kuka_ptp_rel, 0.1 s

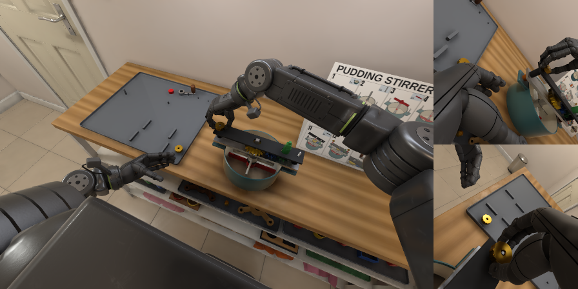R joints 81 -1 -87 69 100 -60 -35, 472 176 157, -1 -2 -100, -17 99 -2, 24, tips 13 22 105, 20 60 105, 6 59 105, -9 34 55, -18 33 50. L joints -44 13 37 128 104 -58 30, 299 265 126, 29 -96 -3, -89 -29 36, 81, tips 13 10 103, 18 -89 104, 3 -90 105, -11 -90 102, -24 -88 86. Torso joints 777. Base. Camera 119 31 587, 54 24 -81, 41 -91 0

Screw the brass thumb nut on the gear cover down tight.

R: PTP_REL {A1 0.16, A2 -0.10, A3 -0.29, A4 -0.21, A5 0.33, A6 -0.02, A7 -1.05}
R: GRIP(13.4)
R: SET_thumb({thumb_x 1.1, thumb_y 4.9, thumb_z -1.8})
R: SET_index({index_x 0.0, index_y -4.8, index_z -1.0})
R: SET_middle({middle_x -0.1, middle_y -5.5, middle_z -1.0})
R: SET_ring({ring_x 0.1, ring_y -0.1, ring_z -1.5})
L: PTP_REL {A1 -0.03, A2 -0.02, A3 -0.01, A4 0.08, A5 -0.04, A6 0.02, A7 0.03}
